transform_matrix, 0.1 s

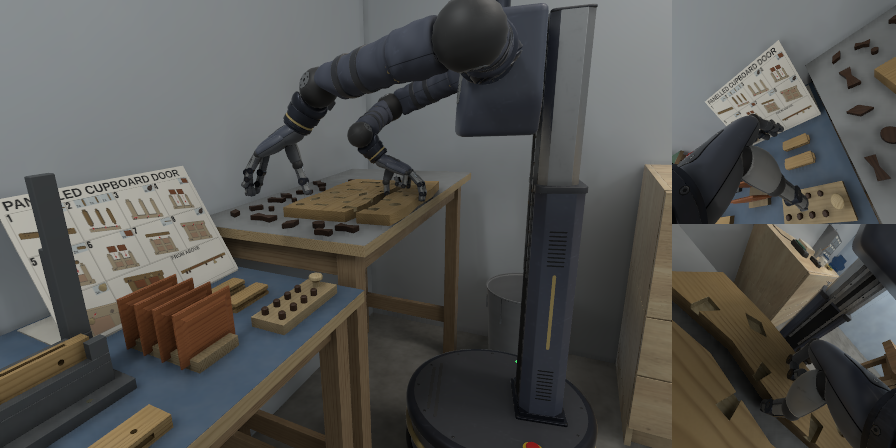R 288 -54 860, -5 -1 -100, -99 -13 5, 52, tips 24 8 126, 20 42 64, 1 109 125, -16 102 122, -21 38 55. L 470 384 971, 0 0 -100, -100 0 0, 96, tips 15 12 123, 21 -106 124, 4 -106 125, -13 -107 122, -28 -104 102. Base. Camera 92 1173 1133, 30 -91 -27, -95 -30 -5
right matrix: 0.128 -0.990 -0.054 0.288 -0.992 -0.128 -0.009 -0.054 0.002 0.055 -0.998 0.860; gripper: 0.052; thumb: 0.024 0.008 0.126; index: 0.020 0.042 0.064; middle: 0.001 0.109 0.125; ring: -0.016 0.102 0.122; little: -0.021 0.038 0.055
left matrix: 0.001 -1.000 -0.001 0.470 -1.000 -0.001 0.000 0.384 0.000 0.001 -1.000 0.971; gripper: 0.096; thumb: 0.015 0.012 0.123; index: 0.021 -0.106 0.124; middle: 0.004 -0.106 0.125; ring: -0.013 -0.107 0.122; little: -0.028 -0.104 0.102
base: 0.000 0.000 0.000

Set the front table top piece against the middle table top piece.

right matrix: 0.127 -0.990 -0.057 0.287 -0.992 -0.127 -0.009 -0.053 0.001 0.058 -0.998 0.863; gripper: 0.076; thumb: 0.014 -0.012 0.123; middle: 0.001 0.127 0.119; ring: -0.017 0.115 0.119
left matrix: 0.001 -1.000 -0.001 0.470 -1.000 -0.001 0.000 0.384 0.000 0.001 -1.000 0.972
